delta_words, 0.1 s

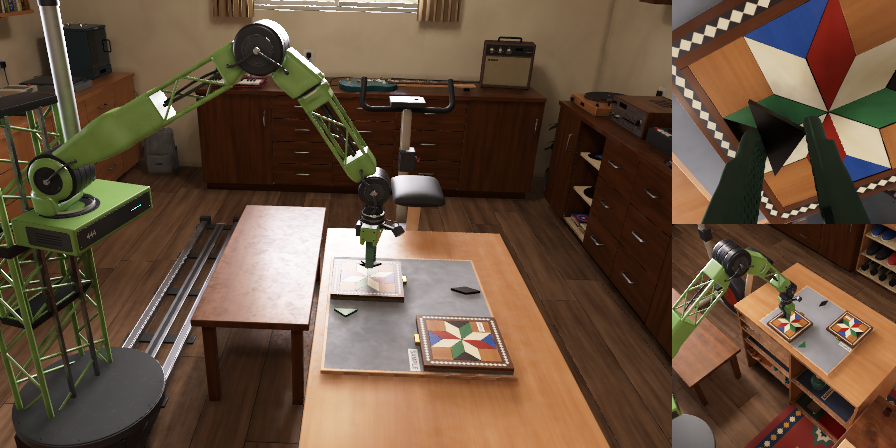R 114 782 1418, 0 100 0, -25 0 -97, 30. Base. Camera 831, 1 42 91, 100 -2 0

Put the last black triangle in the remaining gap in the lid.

R left 4 down 6 away 22 ccw 9 close 5 B500500500
